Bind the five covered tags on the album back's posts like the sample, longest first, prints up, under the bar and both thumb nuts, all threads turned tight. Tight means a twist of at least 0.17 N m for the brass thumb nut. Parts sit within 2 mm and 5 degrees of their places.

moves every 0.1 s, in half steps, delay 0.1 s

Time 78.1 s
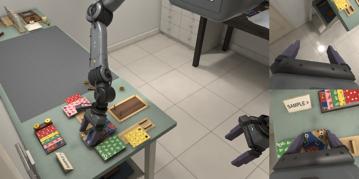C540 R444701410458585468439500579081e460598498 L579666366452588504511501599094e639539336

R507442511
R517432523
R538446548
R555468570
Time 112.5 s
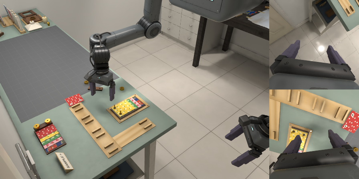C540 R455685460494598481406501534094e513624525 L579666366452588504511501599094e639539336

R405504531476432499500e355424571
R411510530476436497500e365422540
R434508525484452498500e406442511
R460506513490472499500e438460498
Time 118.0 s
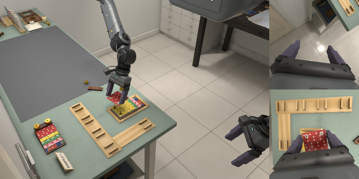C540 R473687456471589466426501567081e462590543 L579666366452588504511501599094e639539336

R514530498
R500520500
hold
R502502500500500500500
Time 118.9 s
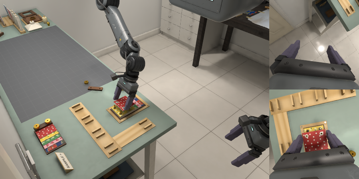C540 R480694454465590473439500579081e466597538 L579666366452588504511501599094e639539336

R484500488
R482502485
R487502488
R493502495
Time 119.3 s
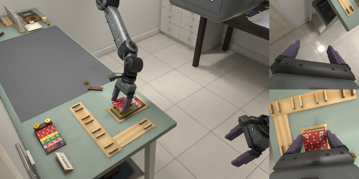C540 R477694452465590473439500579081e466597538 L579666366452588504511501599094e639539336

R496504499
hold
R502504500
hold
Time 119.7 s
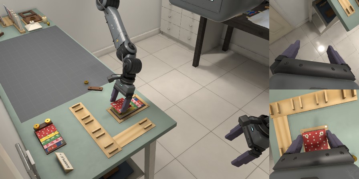C540 R476695451465590473439500579081e466598537 L579666366452588504511501599094e639539336

R500504500
R500504500
R500508500
R500512500
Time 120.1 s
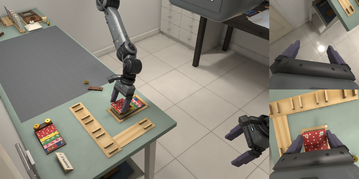C540 R476695451465590473439500579081e466598537 L579666366452588504511501599094e639539336

R500516500
R500516500
R500514500
R500508500
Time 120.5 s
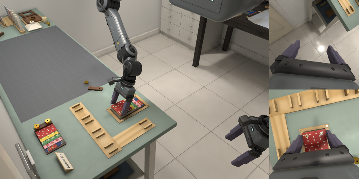C540 R476699451465590473439500579081e466599536 L579666366452588504511501599094e639539336

hold
hold
R500500500500500500513
hold
hold
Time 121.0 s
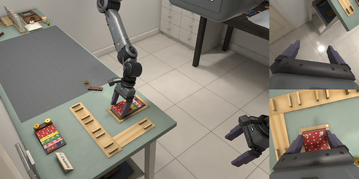C540 R476700451465590473439500579081e467600535 L579666366452588504511501599094e639539336

hold
hold
hold
R498484500
R498464502
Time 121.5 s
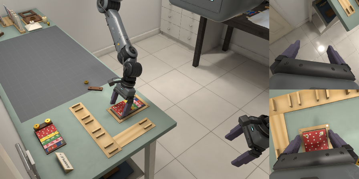C540 R476700451465590473439500579094e467600535 L579666366452588504511501599094e639539336

R488448513500494500500
R478442527500486500500
R461454549500476500500
R449474564500468500500
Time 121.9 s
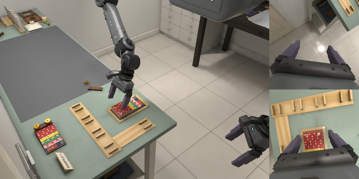C540 R475691453466590472437500577094e464593542 L579666366452588504511501599094e639539336

R444484571500466500500
R446488573500464500500
R446494571500464500500
R446500573500464500500
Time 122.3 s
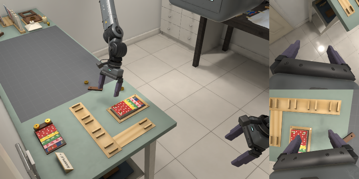C540 R462685469475590464418500557094e461576556 L579666366452588504511501599094e639539336

R444506573500464500500
R446512573500466500500
R446516569500466500500
R451520564500468500500
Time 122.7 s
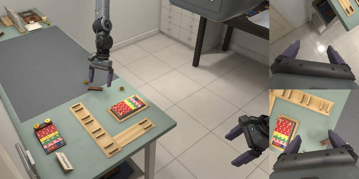C540 R452686483484590459407500536094e462565563 L579666366452588504511501599094e639539336

R463530547500476500500
R478540531500486498500
R490540513500494500500
R495530503
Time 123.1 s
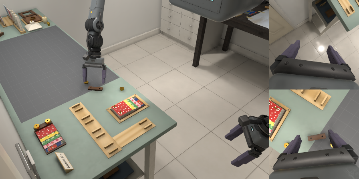C540 R442691496493590456401500516094e462565563 L579666366452588504511501599094e639539336

R500518500
hold
R500500500
hold
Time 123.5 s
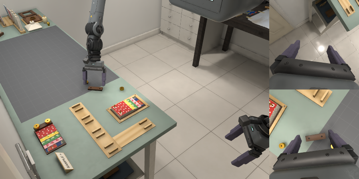C540 R441697497493590456401500514094e462568561 L579666366452588504511501599094e639539336

hold
R500510500
R500522500500498500500
R500528500
R498526500
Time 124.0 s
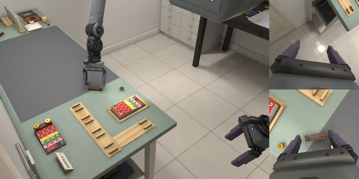C540 R441699497494590456401500514094e462570560 L579666366452588504511501599094e639539336

R500522500
R500518500
R500510500
hold
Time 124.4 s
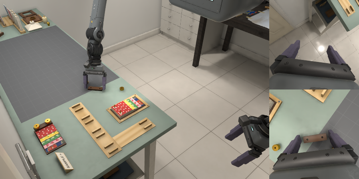C540 R441704497494590456401500513094e462574558 L579666366452588504511501599094e639539336

R500500502
R500500500500500498479
hold
hold
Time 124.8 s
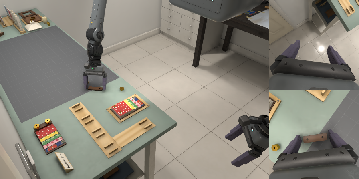C540 R441704497494590456401500514094e462574558 L579666366452588504511501599094e639539336

hold
hold
hold
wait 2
R500484500
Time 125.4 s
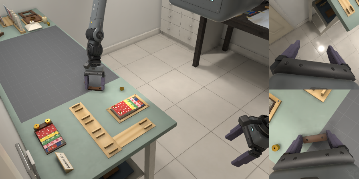C540 R441704497495590456401501513081e462574558 L579666366452588504511501599094e639539336

R500464500
R500440500
R505426495500504500500
R522434471500514500500
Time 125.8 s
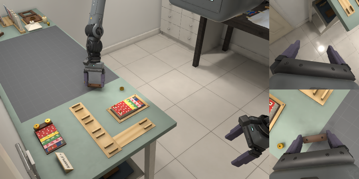C540 R441697497494590456401500514081e462568561 L579666366452588504511501599094e639539336

R542454445500526500500
R554472431500534500500
R556482431500536500500
R556490431500536500500
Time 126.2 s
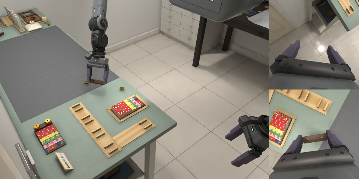C540 R449686487487590458405500531081e463564564 L579666366452588504511501599094e639539336

R554494431498536500500e490544466
R556500431500534500500
R554506433500534500500
R556512431500536500500
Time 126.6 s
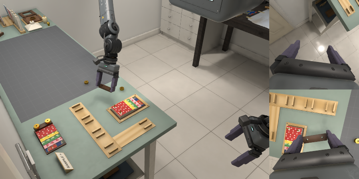C540 R460684474477590462415501553081e461574557 L579666366452588504511501599094e639539336

R555518435500534500500
R546520442500530502500
R538524455500524502500
R522526473500514500500
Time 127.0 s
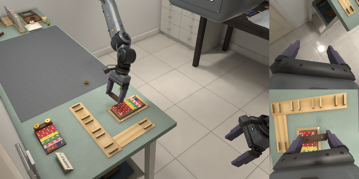C540 R473688457467590470433501575081e463590545 L579666366452588504511501599094e639539336

R507526491500506500500
R498516500
hold
hold
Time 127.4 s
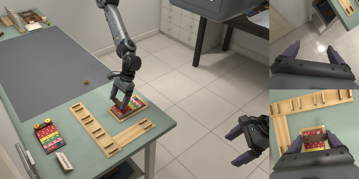C540 R475693454465590473439500579081e465596540 L579666366452588504511501599094e639539336

hold
hold
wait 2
R497500490
R493502481
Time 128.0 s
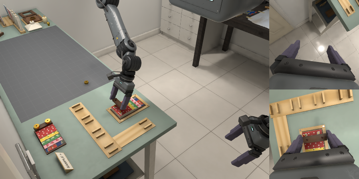C540 R475693454465590473439500579081e465596540 L579666366452588504511501599094e639539336

R491502479
R492500483
R497502492
R499504496
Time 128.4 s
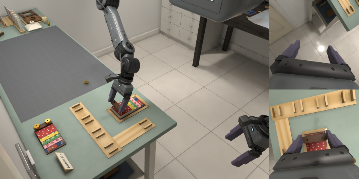C540 R474693450465590473439500579081e466597538 L579666366452588504511501599094e639539336

R500504500
R500504500
R500504500
R500504500
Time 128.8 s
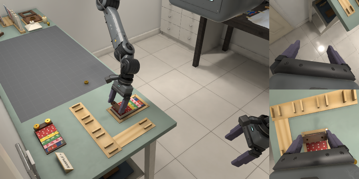C540 R474694449465590473439500579081e466598537 L579666366452588504511501599094e639539336

R500504500
R500506500
R500512500
R500514500
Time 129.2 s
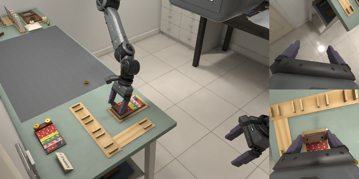C540 R474695449465590473439500579081e466598537 L579666366452588504511501599094e639539336

R500514500
R500514500
hold
R502502500
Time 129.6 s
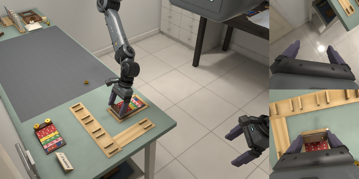C540 R474698449465590473439500579081e466599536 L579666366452588504511501599094e639539336

hold
hold
hold
R500500500500500500513
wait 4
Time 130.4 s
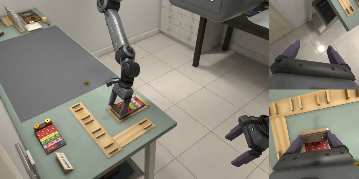C540 R474699449465590473439500579081e467600535 L579666366452588504511501599094e639539336

hold
hold
hold
R500482500
R497464504500498498460
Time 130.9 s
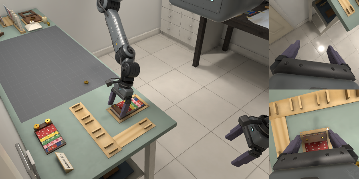C540 R474698449465590473439500579094e467600535 L579666366452588504511501599094e639539336

R483452520503490496460
R469450538507480495460
R454460558509470491500
R445476575512464487500
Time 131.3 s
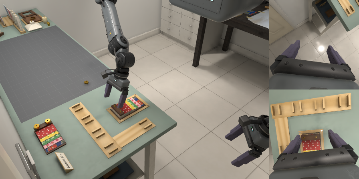C540 R469688455471591472430500572091e464592543 L579666366452588504511501599094e639539336

R440484585514460488461
R438486584515460490500
R438490584515460490500
R438496584517460492500
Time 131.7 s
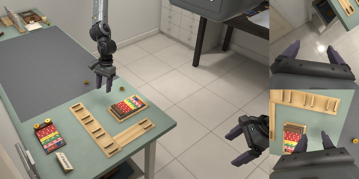C540 R456684473487596476412500548044e460576554 L579666366452588504511501599094e639539336

R436502586517458494500
R436508586517458494500
R436514586519460496500
R438518584519460496500
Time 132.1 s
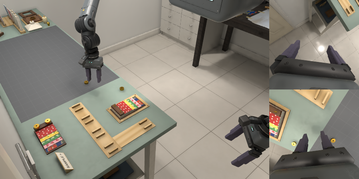C540 R442685492497599486402500518044e459568558 L579666366452588504511501599094e639539336

R438520582516462498500
R441522575516466500500
R458532557512474502500
R475542533508482501500
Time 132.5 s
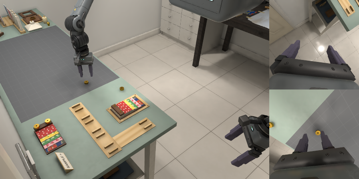C540 R429690510501600498400500491044e457567556 L579666366452588504511501599094e639539336

R490540517e493518479
R495532503
R498516500
hold
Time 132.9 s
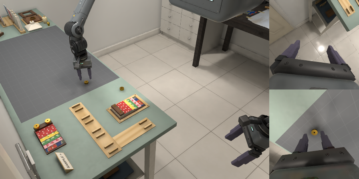C540 R427698513501600500401501485044e456572552 L579666366452588504511501599094e639539336

R500500500
hold
hold
R500508500500494500500
R498516500500490500500
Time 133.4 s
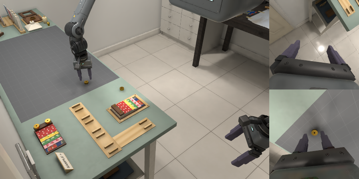C540 R427698513500600500401500485044e456572552 L579666366452588504511501599094e639539336

R498522498500490500500
R498524500500492502500
R500524502
R500522502
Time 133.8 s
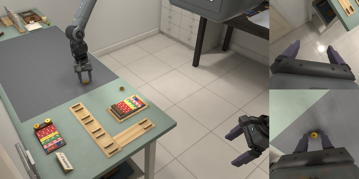C540 R426703513500600500402500478044e456575550 L579666366452588504511501599094e639539336

R500512498
hold
hold
R498500500500500500469
hold
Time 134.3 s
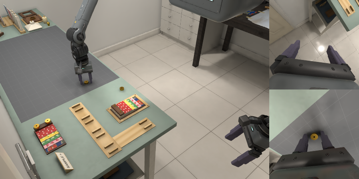C540 R427705513500600500402500478044e456577548 L579666366452588504511501599094e639539336

R500500500
hold
hold
hold
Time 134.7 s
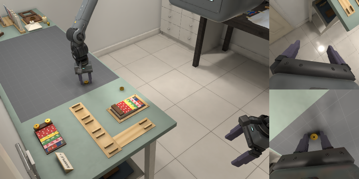C540 R426705513500600500402500478041e456577548 L579666366452588504511501599094e639539336

hold
hold
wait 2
R500482500
R500460500
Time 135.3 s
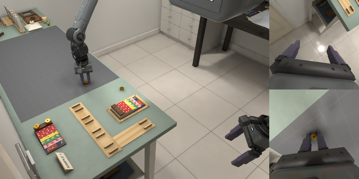C540 R427705513500600500402500478024e456577548 L579666366452588504511501599094e639539336

R500436498500498500500
R507422491500494498500
R527434463500482498500
R549456434500468500500
